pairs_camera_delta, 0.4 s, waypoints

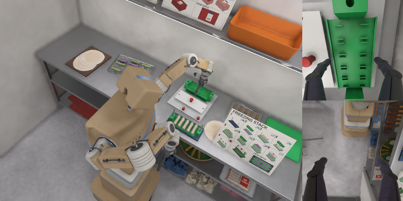R 80 322 1257, -9 62 78, 53 -63 57, 126, tips 0 -74 146, 0 74 147. L 398 -92 1863, -9 62 78, 58 -60 55, 112, tips 0 64 146, 0 -64 147. Base. Camera 1414, 9 -62 -78

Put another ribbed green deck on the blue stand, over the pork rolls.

R: position x=+0 y=+0 z=+0 | L: position x=+1 y=+0 z=+0 rotation rx=+0.0 ry=+0.1 rz=-0.1 grip=-6 thumb thumb_x=+0 thumb_y=-5 thumb_z=+0 index index_x=+0 index_y=+5 index_z=+0 | base forward=+0 left=+0 turn_left=+0.0
